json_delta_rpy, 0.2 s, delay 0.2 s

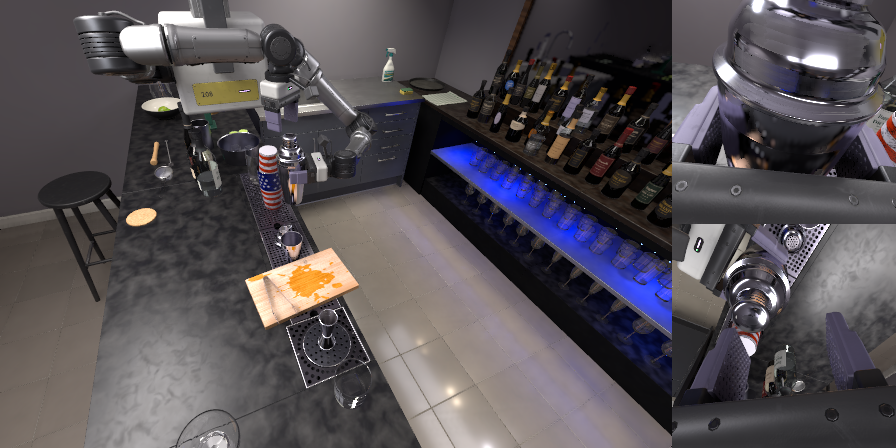R 453 90 1417, 1 0 -100, 64 -77 0, 64. L 424 113 1249, -14 -99 0, -99 14 0, 83. Base. Camera 1200 -105 1745, -67 33 -67, 40 91 5

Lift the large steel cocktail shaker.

{"right": {"position": {"x": -5.5, "y": 6.5, "z": -1.8}, "rotation": {"roll": -0.1, "pitch": 0.0, "yaw": 1.4}}, "left": {"position": {"x": 0.3, "y": 0.6, "z": 0.1}, "rotation": {"roll": 0.0, "pitch": 0.1, "yaw": 0.3}, "grip": 0.78}}
